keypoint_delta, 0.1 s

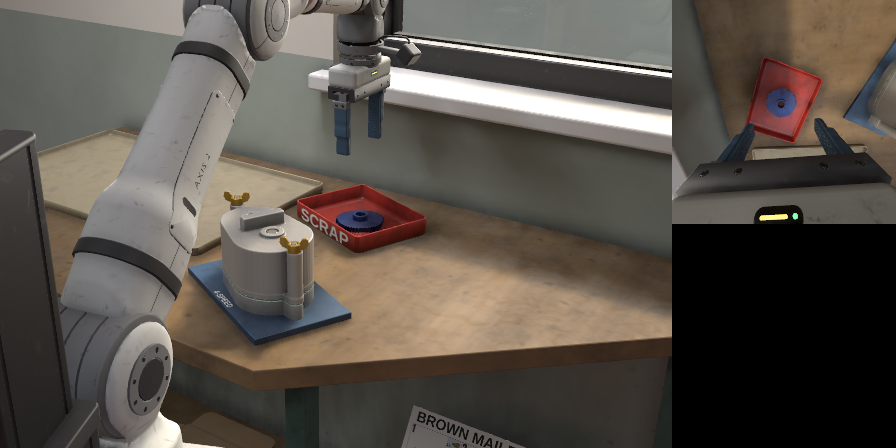R 38 421 1295, 1 100 0, -53 1 -85, 86. Camera 573, 0 40 92, 100 0 0

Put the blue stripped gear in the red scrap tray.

R489479475500500499500499500
